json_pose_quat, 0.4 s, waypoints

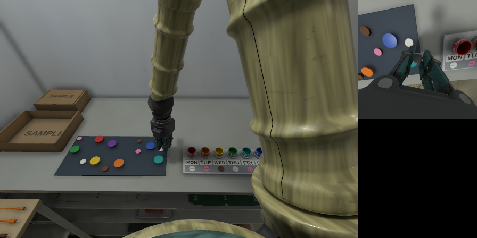R 558 -161 82, 0 1 -100, -77 -64 -1, 21. Base. Head -24 42. Camera 126 -35 639, 67 -31 -67, -41 -91 0
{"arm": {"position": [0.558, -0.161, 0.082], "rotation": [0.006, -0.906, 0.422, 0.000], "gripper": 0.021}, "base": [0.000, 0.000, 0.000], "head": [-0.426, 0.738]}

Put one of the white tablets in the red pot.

{"arm": {"position": [0.521, -0.243, 0.077], "rotation": [0.002, -0.873, 0.488, -0.001], "gripper": 0.017}, "head": [-0.423, 0.738]}
